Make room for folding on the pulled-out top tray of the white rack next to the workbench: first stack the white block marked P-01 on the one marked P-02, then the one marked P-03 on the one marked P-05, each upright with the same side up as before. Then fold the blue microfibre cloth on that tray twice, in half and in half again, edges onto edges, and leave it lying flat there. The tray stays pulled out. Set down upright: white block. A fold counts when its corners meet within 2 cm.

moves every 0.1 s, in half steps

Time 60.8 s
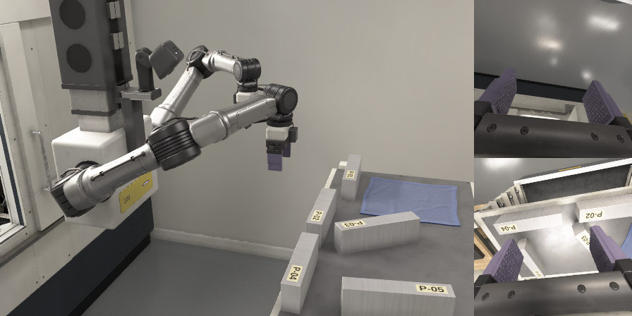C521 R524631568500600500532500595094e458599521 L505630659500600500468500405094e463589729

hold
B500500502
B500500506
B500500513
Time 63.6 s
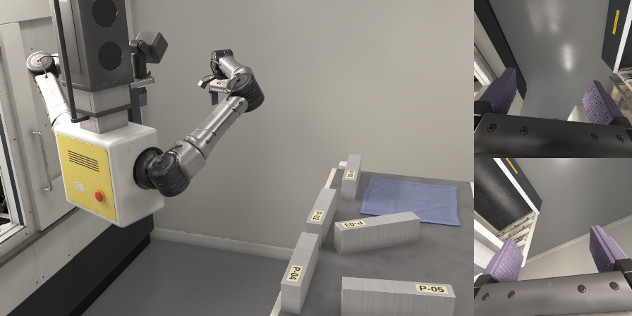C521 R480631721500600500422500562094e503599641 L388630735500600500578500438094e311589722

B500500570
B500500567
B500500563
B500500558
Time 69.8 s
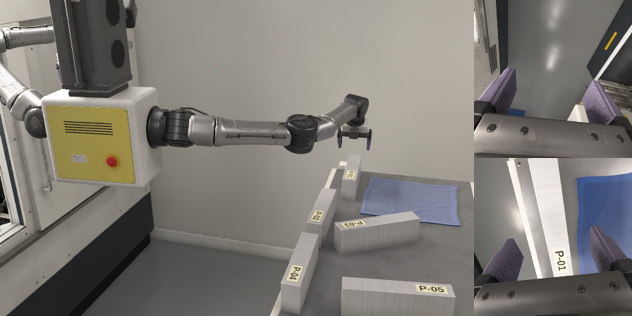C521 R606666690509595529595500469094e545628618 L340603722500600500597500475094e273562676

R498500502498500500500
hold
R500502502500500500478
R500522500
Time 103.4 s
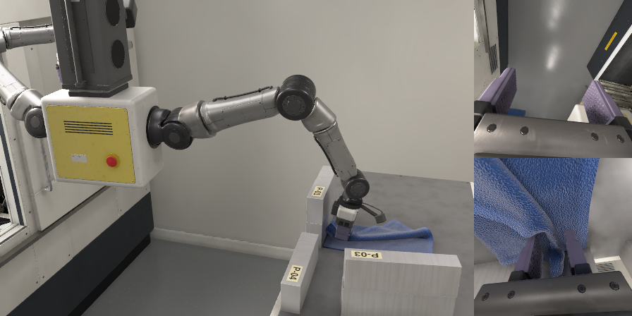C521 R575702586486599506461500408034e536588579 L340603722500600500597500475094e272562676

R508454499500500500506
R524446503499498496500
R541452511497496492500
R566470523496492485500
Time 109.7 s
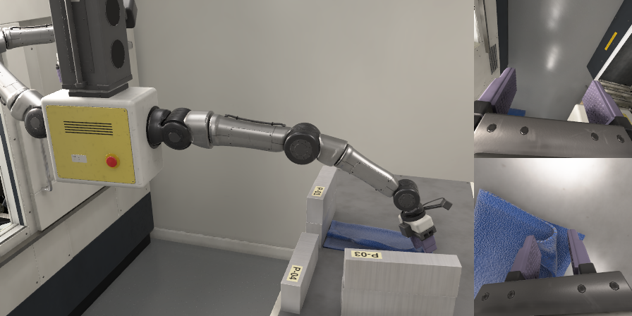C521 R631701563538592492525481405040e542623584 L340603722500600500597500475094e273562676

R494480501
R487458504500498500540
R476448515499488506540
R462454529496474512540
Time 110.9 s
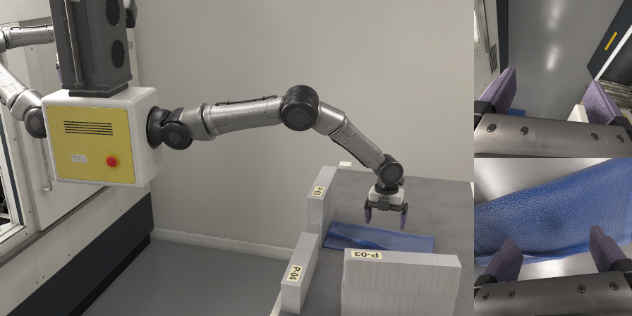C521 R606692585503600500589497455093e540596582 L340603722500600500597500475094e273562676

R482502518498480512500
R493502507
hold
R500500500500500500500
hold
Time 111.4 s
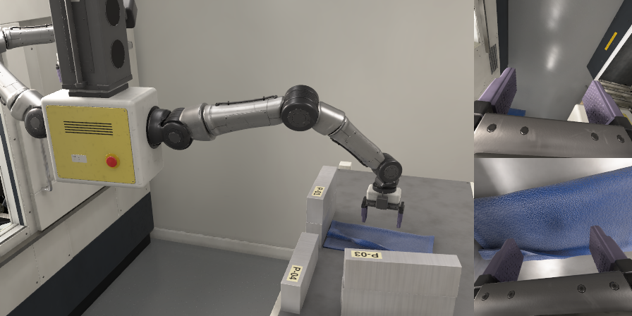C521 R605692587500600500592500460093e540596582 L340603722500600500597500475094e273562676

R500518500
R500540500
R498552500
R500550500
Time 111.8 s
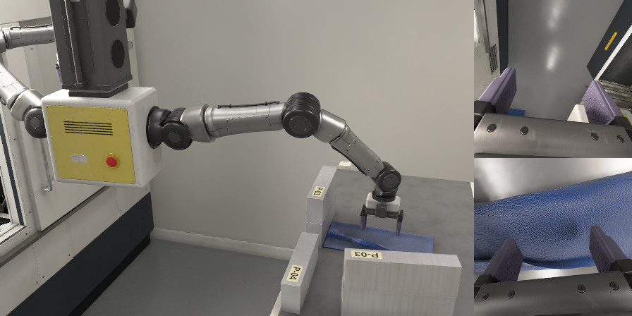C521 R605700587500600500592500460093e541601583 L340603722500600500597500475094e273562676

R500544500
R502536498500502500500
R519522492500518500500
R540508483500538500500
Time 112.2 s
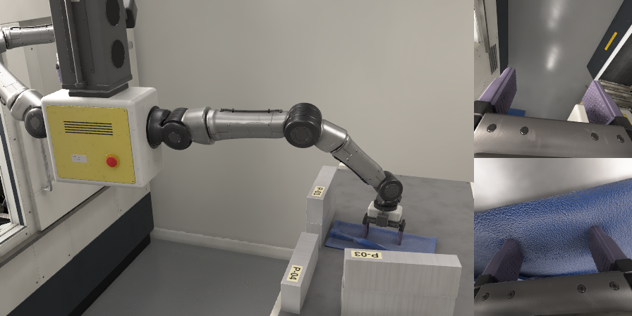C521 R608706586500600500588500452093e542609584 L340603722500600500597500475094e273562676

R545502480500552500500
R539504483500560500500
R530504486500562500500
R520504488500562498500
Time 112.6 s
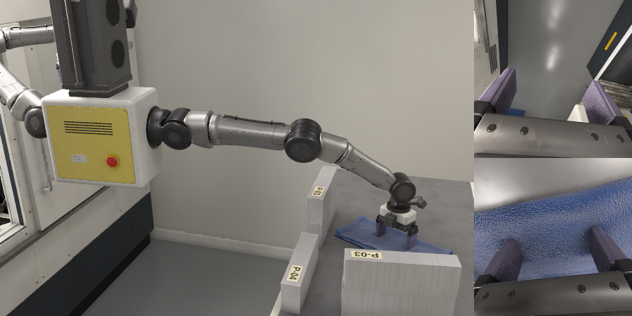C521 R616706582500600500559500419093e543622587 L340603722500600500597500475094e273562676

R507504491500564500500
R497502494500564500500
R488504496500562500500
R482504500500562500500
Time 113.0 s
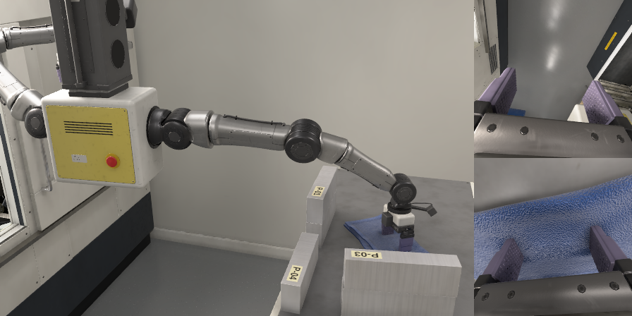C521 R615706581500600500515500401093e543622586 L340603722500600500597500475094e273562676

R473504503500564500500
R467504504500564500500
R467504504500560502500
R469502504502552502500
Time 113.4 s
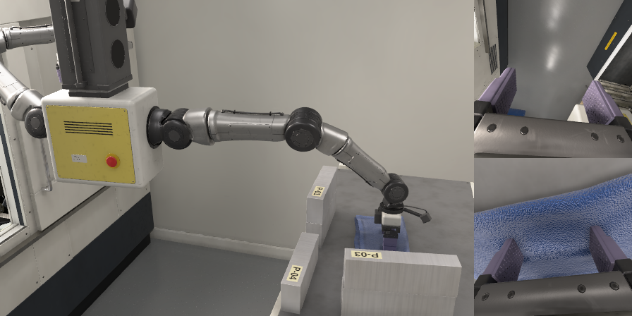C521 R609706581500600500470500404093e543613585 L340603722500600500597500475094e273562676

R478486501502534500500
R490466503500514500490
R502452516500502502460
R508450535500498502460
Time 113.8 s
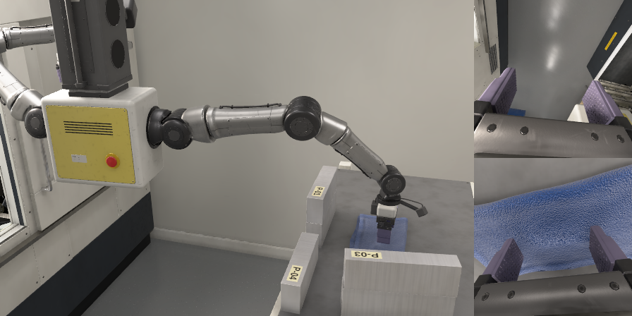C521 R608699584500600500461500408090e542605585 L340603722500600500597500475094e273562676

R513462558500496500460
R516476577500496500460
R519484585500496500463
R518486583500494500500
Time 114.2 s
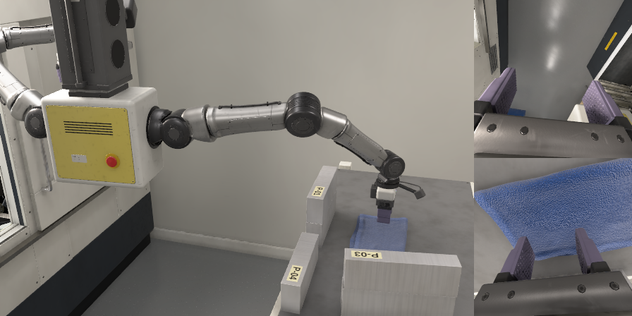C521 R611693600500600500464500407054e543603588 L340603722500600500597500475094e273562676

R515488570
R511492554500498500500
R506496531
hold
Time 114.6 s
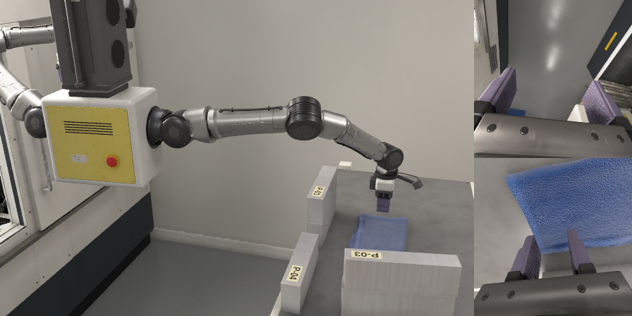C521 R613692610500600499466499406040e544606591 L340603722500600500597500475094e273562676

R502500502
hold
R500500500
hold
R500500500
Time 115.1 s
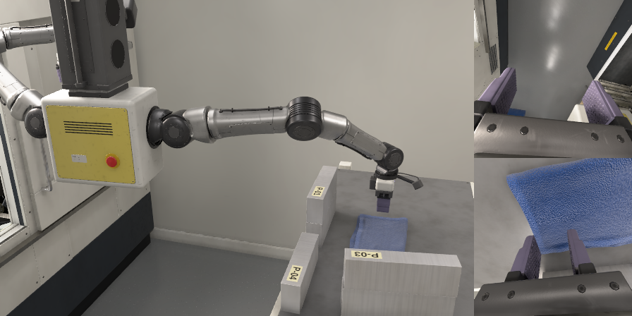C521 R613692610500600500466500406040e544607591 L340603722500600500597500475094e273562676

R501520506
R504544513
R502556512
R503554508
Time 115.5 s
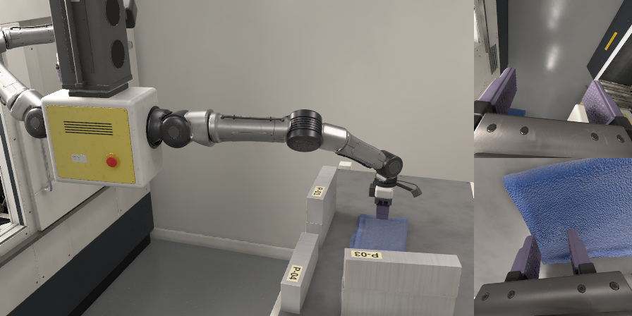C521 R614701612500600500466500406040e544616590 L340603722500600500597500475094e273562676

R501544504
R500534502
R502518500
R500508500
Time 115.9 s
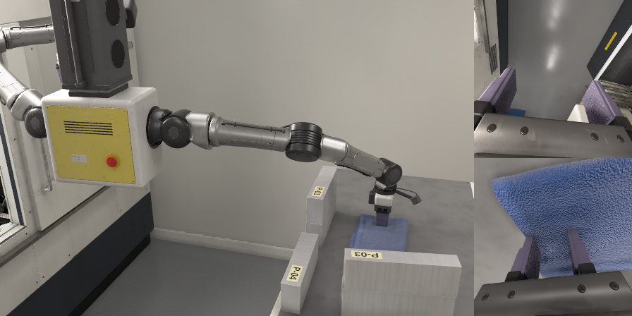C521 R614706613500600500466500406040e544625590 L340603722500600500597500475094e273562676

hold
R498506500500500500490
R498506500500500500490
R498504500500500500490
hold
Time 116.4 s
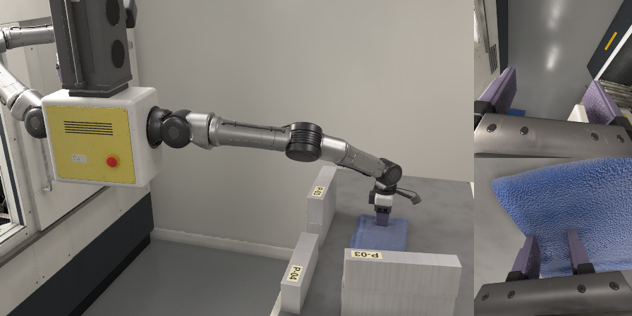C521 R614706613500600500465500406034e544625590 L340603722500600500597500475094e273562676

R498506500500500500490
R496506499500500502490
R496504499500500502490
R498506500500500500490
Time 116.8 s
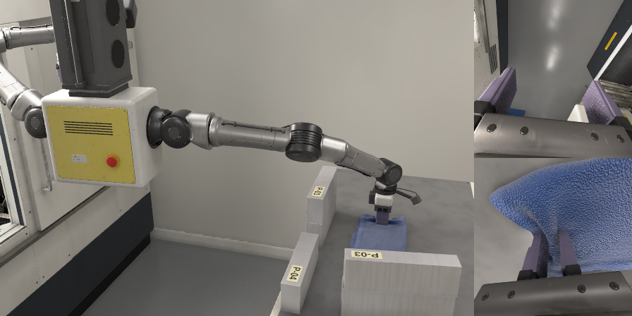C521 R614706613500600500465500406015e544625590 L340603722500600500597500475094e273562676

R498506500500500500490
R496506499500500500494
R496506499500500500494
R496506499500500500495
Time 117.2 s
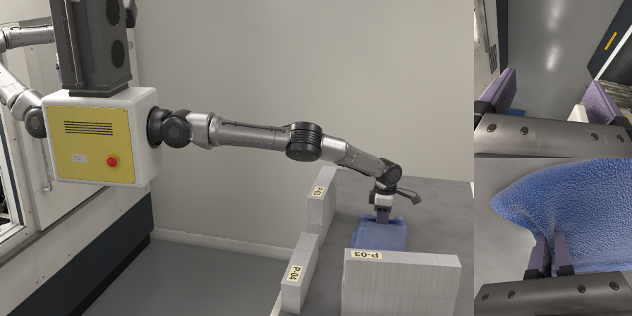C521 R614706613500600500465500406009e544624590 L340603722500600500597500475094e273562676

R496504499500500502495
R495486493500500502495
R494466487
R494452483500498500500
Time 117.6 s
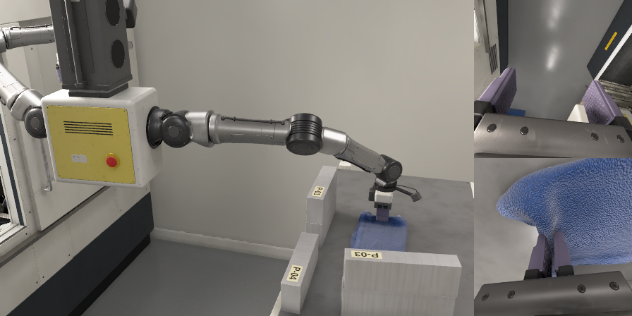C521 R613701611500600500465500406008e544619590 L340603722500600500597500475094e273562676

R494452485e496434499
R495468489
R499488496
hold
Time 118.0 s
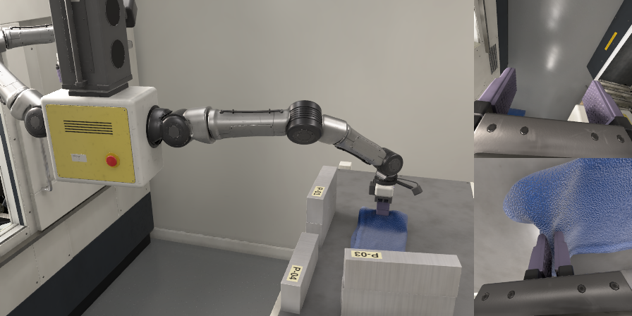C521 R612696609500600500466500406008e544609590 L340603722500600500597500475094e272561676

hold
hold
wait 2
R494482481
R487464460500498500500
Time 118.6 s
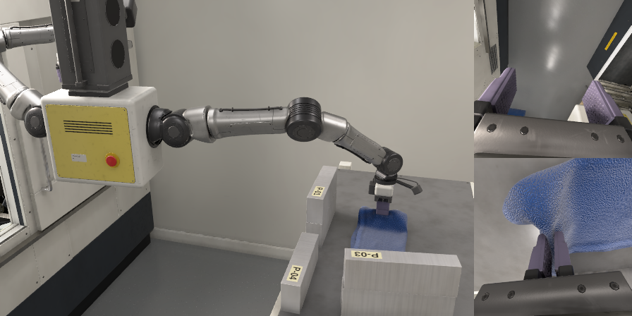C521 R611693606500600500466500406008e544607590 L340603722500600500597500475094e272561676

R483452443
R476458434500496500500
R473466426
R474474422500498502500
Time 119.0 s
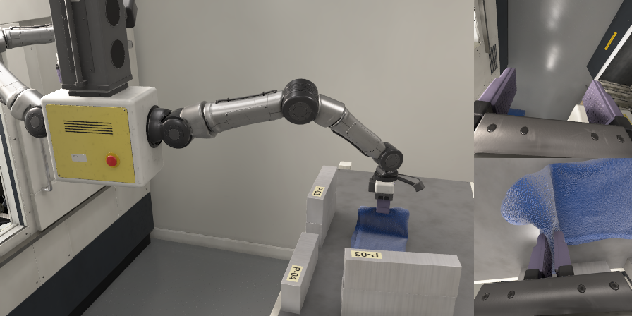C521 R607685591500600500468500405008e540593587 L340603722500600500597500475094e272561676

R472486422500496502500
R472498422
R474510422500496500500
R475520424
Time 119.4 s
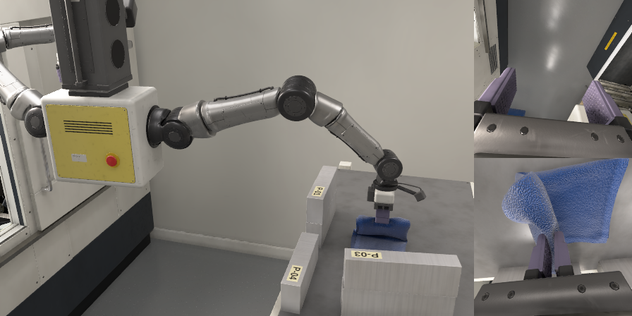C521 R601685574500600501470501404008e537588580 L340603722500600500597500475094e272561676

R477532430498498500500
R479544441498496500500
R484548456
R488548468
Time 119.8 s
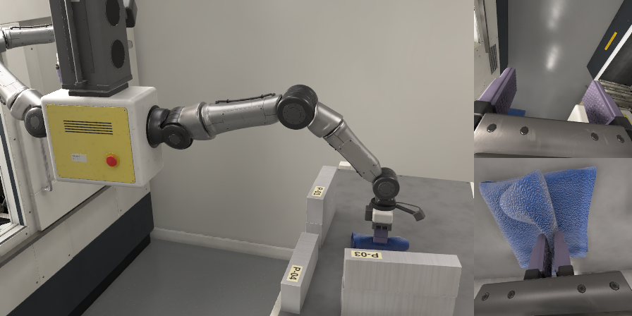C521 R597695562500600500472500404008e537593576 L340603722500600500597500475094e272561676

R493546479
R494540485500498500532
R496522485
R496504483
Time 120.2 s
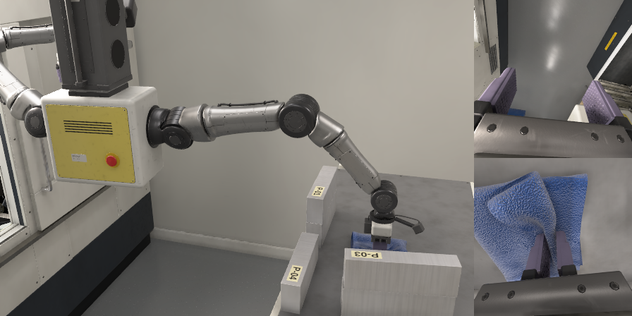C521 R596701558500600500473500404017e538600575 L340603722500600500597500475094e272561676

R494498483
R492498485
R495498491
R499498494
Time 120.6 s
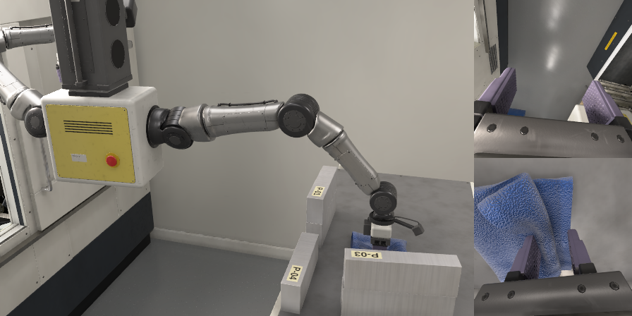C521 R595701556500600500473500404040e538599574 L340603722500600500597500475094e272561676

R494494485
R489486472
R490472470
R489460472500500500540
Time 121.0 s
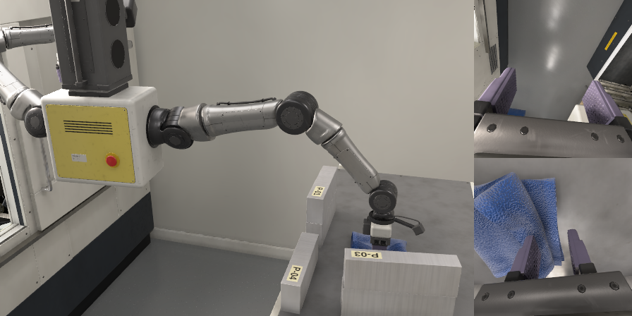C521 R593696551500600500473500404040e536596572 L340603722500600500597500475094e272561676

R492444481500500500540
R495432491500500502540
R502416502500500500540
R505404509500500500540
